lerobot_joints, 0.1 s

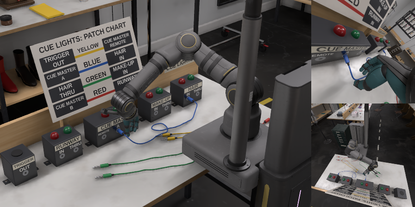R joints -6 61 61 99 102 -91 -23, 387 254 79, 1 5 -100, 47 -88 -4, 27, tips 13 19 105, 18 59 105, 4 59 105. Torso joints 577. Base. Camera -844 1182 1120, 65 -56 -51, -65 -76 0
{"j1.pos": -6.1, "j2.pos": 60.7, "j3.pos": 60.5, "j4.pos": 98.9, "j5.pos": 101.6, "j6.pos": -90.9, "j7.pos": -23.2, "grip.pos": 33, "thumb_x.pos": 12.9, "thumb_y.pos": 19.4, "thumb_z.pos": 104.5, "index_x.pos": 17.7, "index_y.pos": 58.6, "index_z.pos": 105.0, "middle_x.pos": 3.6, "middle_y.pos": 58.7, "middle_z.pos": 105.0, "t1.pos": 576.9, "forward.pos": 0.0, "left.pos": 0.0, "turn_left.pos": 0.0}

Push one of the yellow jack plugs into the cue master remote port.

{"j1.pos": -3.7, "j2.pos": 58.0, "j3.pos": 61.5, "j4.pos": 105.6, "j5.pos": 97.0, "j6.pos": -86.6, "j7.pos": -29.0, "grip.pos": 33, "thumb_x.pos": 12.5, "thumb_y.pos": 19.1, "thumb_z.pos": 104.2, "index_x.pos": 17.7, "index_y.pos": 58.6, "index_z.pos": 105.0, "middle_x.pos": 3.3, "middle_y.pos": 58.9, "middle_z.pos": 105.1, "t1.pos": 576.9, "forward.pos": 0.0, "left.pos": 0.0, "turn_left.pos": 0.0}
